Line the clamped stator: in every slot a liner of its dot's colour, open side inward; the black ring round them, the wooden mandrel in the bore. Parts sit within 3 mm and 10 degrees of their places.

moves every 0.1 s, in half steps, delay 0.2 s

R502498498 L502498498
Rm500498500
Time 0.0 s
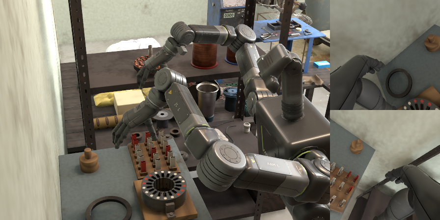C530 R492682610500600500401500484096t515488623i521606624m504606625r487607622l472604602e580653656 L479682515500600500599500516096t515512623i521394624m504394625r487393622l472396602e536657450

Ri498500500m500481499r500489501l500498501
R504496499i496500500m500456485r500458494l502476507 L504498499
Ri495500500m502445462r502437467l506446496
Rm502460457r503450448l507439468
Ri498500500m502483469l505462455
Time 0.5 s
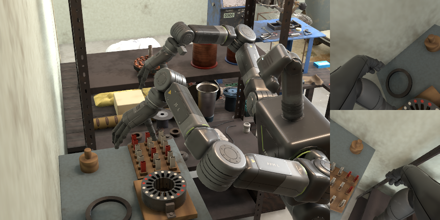C530 R492682610500600500401500484091t515488623i519605624m504583622r487589622l472597606e580653656 L479682515500600500599500516096t515512623i521394624m504394625r487393622l472396602e536657450

Rl501489465
Rm500499494l500500486
Rm500500496r500501495l501500495
R503492497l501501497 L504492499
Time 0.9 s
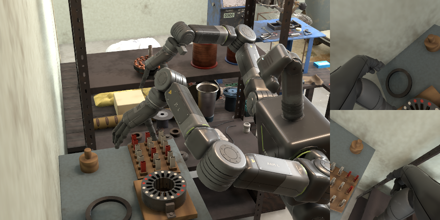C530 R492682610500600500401500484072t515488623i516605624m506544579r490539571l479538566e580653656 L479682515500600500599500516096t515512623i521394624m504394625r487393622l472396602e536657450

R504482499r500500498l501500498e504486501 L506480499500500502500e497502507
R506468499500500502500r500500499l500501499e506468501 L506466499e496498511
R506454499e510450500 L506456499e501488514
R506446499e509440496 L505448497e504478516
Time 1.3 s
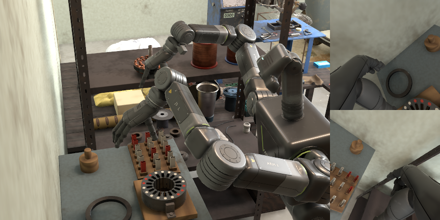C530 R492681610500600500401500484072t515488623i515605624m506544575r490540567l479538560e580652656 L479680516500600500599500516096t515512623i521394624m504394625r487393622l472396602e536657451

R504440499e507436494 L503440497e504474519
R502442498e507438494 L502442498e506468519
R502452498e505444497 L500454498e507468515
R502456498e506448499 L502458498e507468511
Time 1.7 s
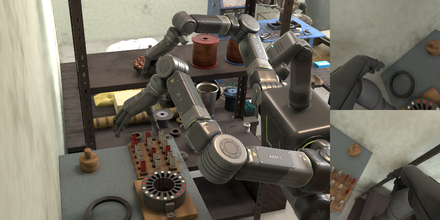C530 R493671610500600500401500484072t515488623i515606624m506544575r490540566l479539560e582641655 L480670516499600500599501516096t515512623i521394624m504394625r487393622l472396602e537653453

R502454498e506448499 L502456500e507468513
R502452498e505446497 L502454500e507466513
R502452498e505448497 L502454498e507466513
R502456498e504452499 L502458498e507468511
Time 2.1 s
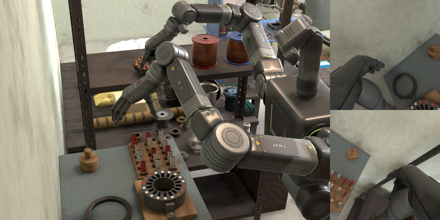C530 R493661610500600500401500484072t515488623i515606624m506544575r490540566l479539560e583629654 L480661516500600500599500516096t515512623i521394624m504394625r487393622l472396602e538647456

R502458498e504452499 L502458498e505468511
R502458498e504452499 L502458498e505468511
R502456498e502452498 L502456498e505468513
R502458498e502454500 L502458498e503470512
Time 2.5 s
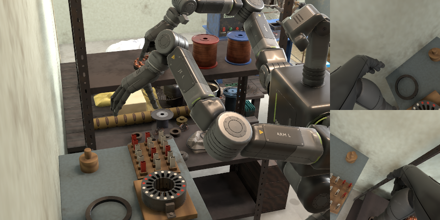C530 R493653610500600500401500484072t515488623i515606624m506544575r490540566l479539560e583619653 L480652516500600500599500516096t515512623i521394624m504394625r487393622l472396602e540640458

R502454498e500452500 L502456498e503470514
R500454498500500500500e500450500 L502456498e501470514
R500458498e500452500 L502462498e501474514
R502470498e498462502 L502472498e499484513
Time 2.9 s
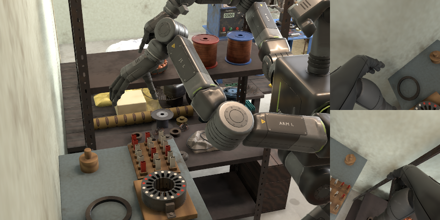C530 R493644610500600500401500484072t515488623i515606624m506544575r490540566l479539560e584609653 L479644516500600500599500516096t515512623i521394624m504394625r487393622l472396602e540634460

R502482498 L502484498e497500513
Le496504511
L502498498500500498500
R503496497500500500500
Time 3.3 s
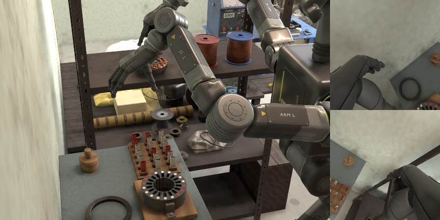C530 R492638610500600500401500484072t515488623i515606624m506544575r490540566l479539560e584601653 L479638516499600500599501516096t515512623i521394624m504394625r487393622l472396602e540631462

L503496497500500500500
R503496497
L503496497 B500500501
B500500511
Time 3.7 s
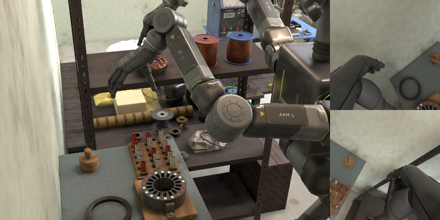C530 R492639610500600500401500484072t515488623i515606624m506544575r490540566l479539560e583600653 L479638516500600500599500516096t515512623i521394624m504394625r487393622l472396602e540631463

B500500528
B500500545
B500500553
B500500551
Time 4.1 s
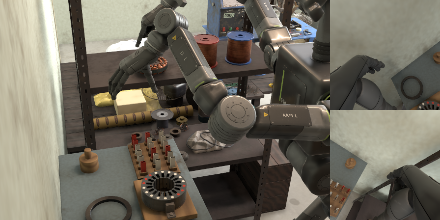C530 R489638605500600500402500481072t515488623i515606624m506544575r490540566l479539560e579600652 L480638511500600500598500519096t515512623i521394624m504394625r487393622l472396602e543631460

B500500539
B500500520
hold
hold
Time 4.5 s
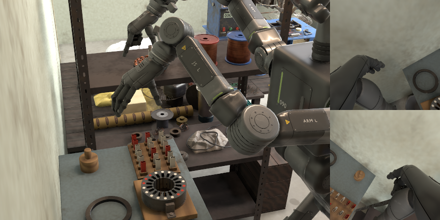C530 R479638586500600500406500467072t515488623i515606624m506544575r490540566l479539560e562600645 L484638490500600500594500533096t515512623i521394624m504394625r487393622l472396602e554631450

hold
hold
hold
L513498487e505494487
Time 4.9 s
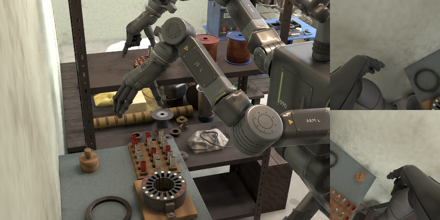C530 R479638585500600500406500466072t515488623i515606624m506544575r490540566l479539560e561600645 L484638490500600500594500534096t515512623i521394624m504394625r487393622l472396602e554631450

L529496475e519486459
L554492449e536474426
L574490428e557468401
L592488407e580456385
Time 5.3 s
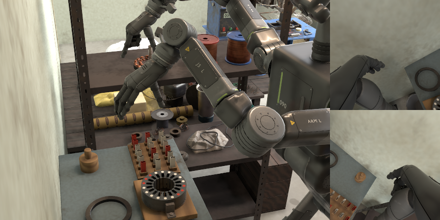C530 R479639585500600500406500466072t515488623i515606624m506544575r490540566l479539560e561600645 L486638488500600500594500534096t515512623i521394624m504394625r487393622l472396602e556630446

L602490399e598460383
L609490393e612466388
L607490395e611486403
L599488404
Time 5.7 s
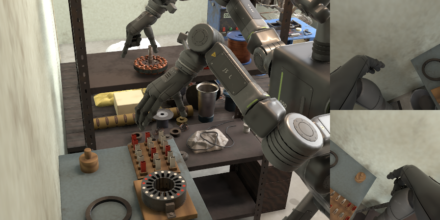C530 R479638585500600500406500466072t515488623i515606624m506544575r490540566l479539560e561600645 L502637471499600500594501534096t515512623i521394624m504394625r487393622l472396602e571623424

L592490409
L580492420
L568494431
L555494446
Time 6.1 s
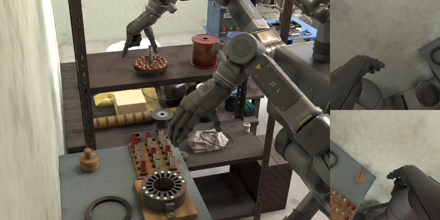C530 R479638585500600500406500466072t515488623i515606624m506544575r490540566l479539560e561600645 L522635452499600500594501534096t515512623i521394624m504394625r487393622l472396602e592623407

L544494457
L530496471
L518496480
L510498490
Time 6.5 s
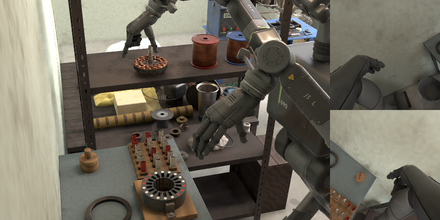C530 R479638585500600500406500466072t515488623i515606624m506544575r490540566l479539560e561600645 L534634441500600500594500534096t515512623i521394624m504394625r487393622l472396602e605626400

hold
hold
hold
hold
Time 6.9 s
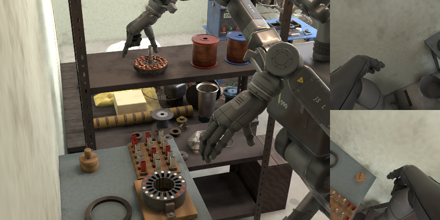C530 R479638585500600500406500466072t515488623i515606624m506544575r490540566l479539560e561600645 L536634438500600500594500534096t515512623i521394624m504394625r487393622l472396602e608627399

R503500503
R502502510500502500500
R504506519500506500500
R506510525500508500500e515506511
R509514531500508500500e520508514
R510518537500510500500e522512515
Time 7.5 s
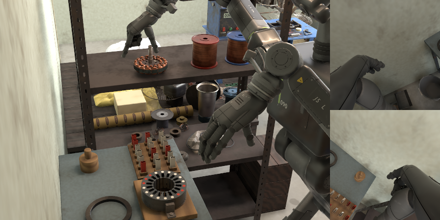C530 R480639587500600500405500467072t515488623i515606624m506544575r490540566l479539560e561602646 L536634438500600500594500534096t515512623i521394624m504394625r487393622l472396602e608627399

R513524540500512498500e523520519
R514528542500512498500e523524521
R516534542500512498500e524528523
R517540539499512496500e524530523
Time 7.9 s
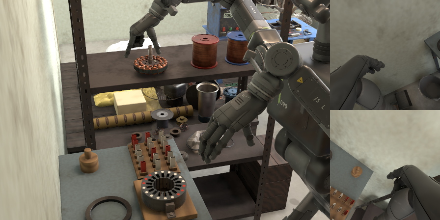C530 R482643594500600499403500474072t515488623i515606624m506544575r490540566l479539560e566605650 L536634438500600500594500534096t515512623i521394624m504394625r487393622l472396602e608627399

R520544534497512497500
R522548526497510495500
R522554517497508495500e515546521
R523556509497506495500e511550520
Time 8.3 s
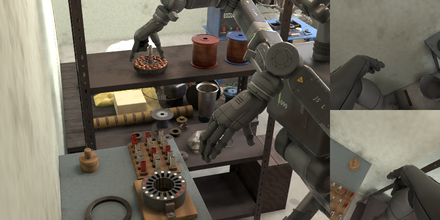C530 R485651602502600498402502482072t515488623i515606624m506544575r490540566l479539560e571611654 L536634438500600500594500534096t515512623i521394624m504394625r487393622l472396602e608627399

R522558497495504495500e506552517
R522558487495502495500e501554514
R521556475e494552510
R521552465497496497500e487556507
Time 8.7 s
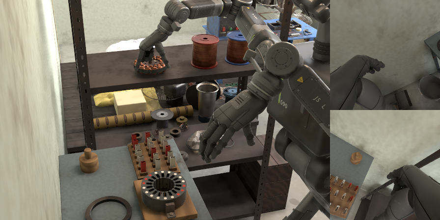C530 R489662604505600494401505487072t515488623i515606624m506544575r490540566l479539560e573621658 L536634438500600500594500534096t515512623i521394624m504394625r487393622l472396602e608627399

R520548454497494497500e480552503
R519544447498492498500e475548499
R520540442498490498500e475538498
R521534440500488500500e472530496
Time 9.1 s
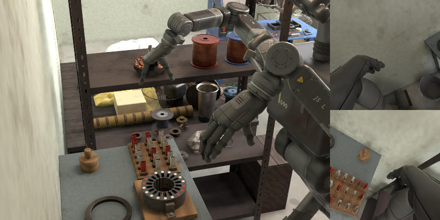C530 R494673598508599491401506485072t515488623i515606624m506544575r490540566l479539560e571631660 L536634438500600500594500534096t515512623i521394624m504394625r487393622l472396602e608627399

R521528440500486502500e467526491
R521522440503486503500e469524489 Le503494497
R520518442503486503500
R520514444503486503500
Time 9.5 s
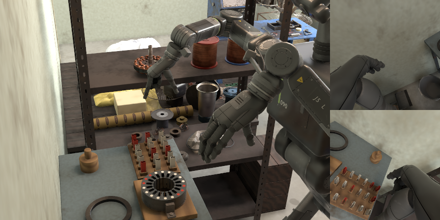C530 R498681586508599492403506477072t515488623i515606624m506544575r490540566l479539560e566638659 L536634438500600500594500534096t515512623i521394624m504394625r487393622l472396602e608627399

R519512450503488505500
R519506457503488505500e473504490
R518504463503490505500
R517502467503490505500
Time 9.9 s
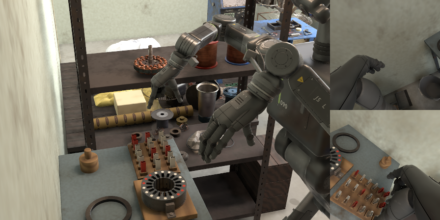C530 R501684576506600494405504468072t515488623i515606624m506544575r490540566l479539560e559641656 L536634438500600500594500534096t515512623i521394624m504394625r487393622l472396602e608626399

R515504474505490505500
R512500479505492505500
R511500483503494505500
R509498486503496503500
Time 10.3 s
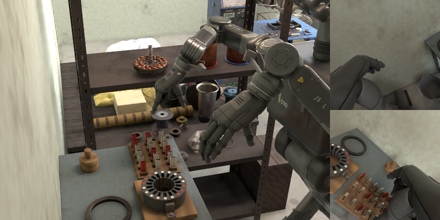C530 R504685569503600498408502461072t515488623i515606624m506544575r490540566l479539560e555642654 L536634438500600500594500534096t515512623i521394624m504394625r487393622l472396602e608626399

R506498490
R503498495500498502500e496492499
R502498498500498500500
hold
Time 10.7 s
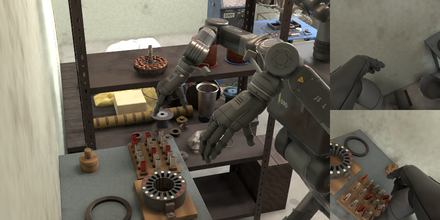C530 R506685567500600500409500459072t515488623i515606624m506544575r490540566l479539560e552643652 L536634438500600500594500534096t515512623i521394624m504394625r487393622l472396602e608626399

hold
hold
R493510497t500503501i500497501
R484522493t500509502i500492502
